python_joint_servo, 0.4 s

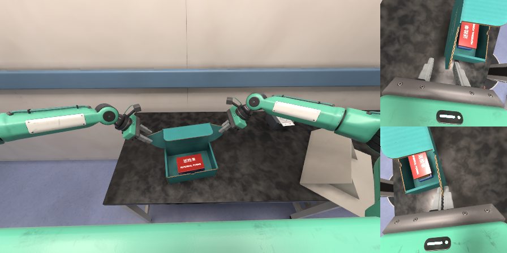R joints 77 51 -94 99 109 -54 -54, 581 -169 187, -3 58 -82, 100 2 -2, 2. L joints 88 57 -109 110 103 -40 -37, 546 183 190, 10 -56 -82, -98 -18 1, 45. Torso joints 742. Base. Head -1 49. Camera 134 -2 730, 66 -2 -75, -3 -100 0
right.servo_j([1.346, 0.891, -1.633, 1.723, 1.898, -0.950, -0.942])
right.gripper.move(0.002)
left.servo_j([1.540, 0.992, -1.910, 1.924, 1.803, -0.705, -0.651])
left.gripper.move(0.045)
torso.move(0.742)
base.move(0.000, 0.000, 0.000)
head.move(-0.026, 0.851)

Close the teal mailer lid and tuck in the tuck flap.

right.servo_j([1.347, 0.892, -1.634, 1.724, 1.897, -0.950, -0.940])
right.gripper.move(0.000)
left.servo_j([1.531, 0.983, -1.914, 1.920, 1.786, -0.693, -0.640])
